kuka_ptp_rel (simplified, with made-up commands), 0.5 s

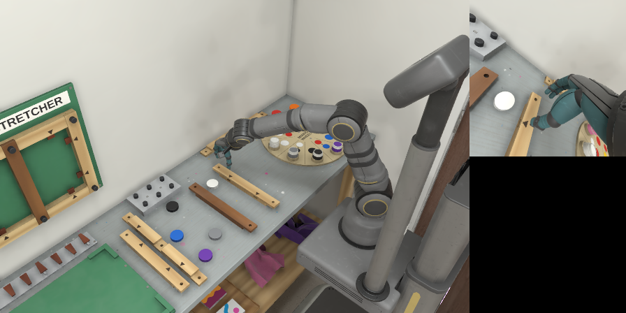R joints -34 18 -16 103 -30 32 57, 537 121 74, 0 0 -100, 97 -26 0, 53, tips 13 6 105, 17 72 105, 4 72 105. Torso joints 495. Base. Camera -224 878 1019, 52 -55 -65, -74 -68 -1

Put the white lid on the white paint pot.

PTP_REL {A1 -3.15, A2 7.65, A3 0.37, A4 -2.17, A5 -1.85, A6 -4.51, A7 4.70}
GRIP(53.6)
